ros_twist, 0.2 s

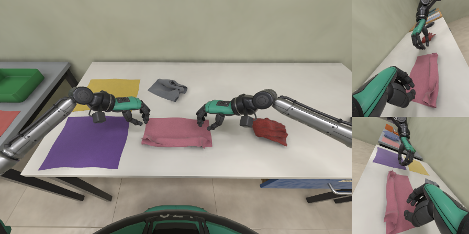R 422 -113 895, -8 21 -97, 53 83 13, 19, tips 15 31 124, 21 64 125, 4 65 125, -13 66 122, -28 68 109. L 435 132 899, -7 -22 -97, -55 83 -15, 5, tips 16 -40 121, 21 -59 124, 4 -61 124, -12 -63 122, -27 -65 109. Base. Head 0 49. Camera 104 0 1359, 61 0 -79, 0 -100 0

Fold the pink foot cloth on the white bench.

right_twist: {linear: {x: -0.048, y: 0.003, z: -0.002}, angular: {x: 0.14, y: -0.40, z: -0.54}}
right_gripper: {position: 0.022}
right_thumb: {thumb_x: 0.000, thumb_y: 0.000, thumb_z: 0.000}
right_index: {index_x: 0.000, index_y: 0.000, index_z: 0.000}
right_middle: {middle_x: 0.000, middle_y: 0.000, middle_z: 0.000}
right_ring: {ring_x: 0.000, ring_y: 0.000, ring_z: 0.000}
right_little: {little_x: 0.000, little_y: 0.000, little_z: 0.000}
left_twist: {linear: {x: -0.036, y: 0.010, z: -0.004}, angular: {x: -0.12, y: -0.41, z: 0.54}}
left_gripper: {position: 0.010}
left_thumb: {thumb_x: -0.002, thumb_y: 0.016, thumb_z: 0.008}
left_index: {index_x: 0.000, index_y: 0.000, index_z: 0.000}
left_middle: {middle_x: 0.000, middle_y: 0.000, middle_z: 0.000}
left_ring: {ring_x: 0.000, ring_y: 0.000, ring_z: 0.000}
left_little: {little_x: 0.000, little_y: 0.000, little_z: 0.000}
cmd_vel: {linear: {x: 0.000, y: 0.000}, angular: {z: 0.00}}
head: {pan: 0.00, tilt: 0.00}
